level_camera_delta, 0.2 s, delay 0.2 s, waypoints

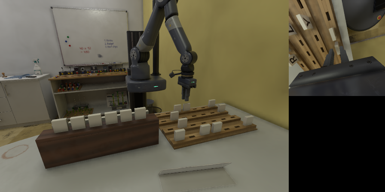R 229 260 700, -1 100 0, -28 0 96, 21. Base. Camera 359, -1 32 95, 100 3 0

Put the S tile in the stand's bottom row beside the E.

R512511505501500498500 B500501500
